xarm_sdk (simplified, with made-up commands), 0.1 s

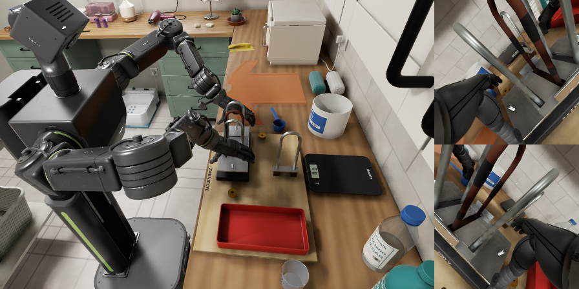R 493 -7 986, 10 1 -99, 99 8 10, 81, tips 13 -27 93, 17 105 94, 3 105 96, -11 105 93, -25 102 74. L 504 180 985, 10 -2 -99, -97 20 -10, 81, tips 12 27 93, 18 -104 95, 3 -105 96, -11 -105 92, -24 -101 75. Base. Camera 511 -586 1601, -8 73 -68, 100 6 -6
right.set_servo_cartesian([492.8, -7.3, 986.3, 174.0, 0.2, 94.5])
right.set_gripper_position(850)
right.move_thumb(12.8, -26.7, 93.3)
right.move_index(17.4, 105.4, 93.7)
right.move_middle(3.2, 104.8, 95.7)
right.move_ring(-10.5, 104.7, 93.0)
right.move_little(-24.7, 101.8, 74.0)
left.set_servo_cartesian([504.3, 179.6, 985.4, -174.1, 0.1, -101.5])
left.set_gripper_position(850)
left.move_thumb(12.3, 27.0, 93.3)
left.move_index(17.7, -103.8, 94.6)
left.move_middle(3.2, -105.5, 95.5)
left.move_ring(-10.7, -105.5, 92.3)
left.move_little(-24.4, -100.7, 75.2)
base.move(0.0, 0.0, 0.0)

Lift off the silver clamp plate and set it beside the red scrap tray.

right.set_servo_cartesian([494.2, -7.5, 958.4, 174.0, 0.1, 94.4])
right.move_thumb(12.8, -24.7, 94.9)
right.move_index(17.3, 99.2, 97.9)
right.move_middle(3.2, 99.7, 99.4)
right.move_ring(-10.5, 99.1, 97.1)
right.move_little(-23.6, 97.5, 78.3)
left.set_servo_cartesian([505.4, 179.4, 957.5, -174.0, 0.0, -101.5])
left.move_thumb(12.3, 25.8, 93.9)
left.move_index(17.7, -99.8, 97.8)
left.move_middle(3.2, -99.8, 99.7)
left.move_ring(-10.7, -100.4, 96.4)
left.move_little(-23.8, -95.6, 79.3)
base.move(0.1, -0.1, 0.0)
